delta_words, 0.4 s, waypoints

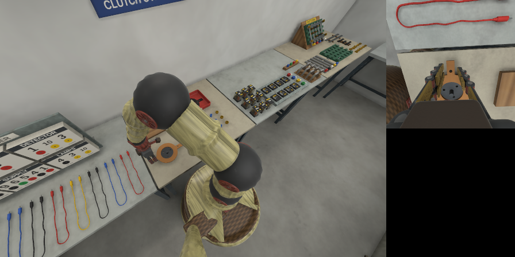R -258 822 296, 0 100 0, -54 0 84, 37. Camera 880, 0 85 53, 100 0 0

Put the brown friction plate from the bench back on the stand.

R right 1 down 30
